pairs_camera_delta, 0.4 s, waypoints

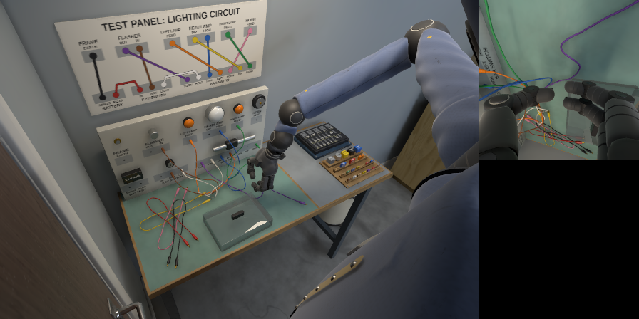R 59 90 1119, -32 62 72, 44 77 -46, 15, tips 0 -19 158, 15 18 160, -15 18 160. Base. Camera 912, 3 -74 -68

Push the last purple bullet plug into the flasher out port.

position x=+60 y=+15 z=+0 rotation rx=+1.4 ry=-25.3 rz=-31.4 grip=+1 thumb thumb_x=+0 thumb_y=+0 thumb_z=+0 index index_x=+0 index_y=+1 index_z=+0 middle middle_x=+0 middle_y=+1 middle_z=+0 | base forward=+0 left=+0 turn_left=+0.0
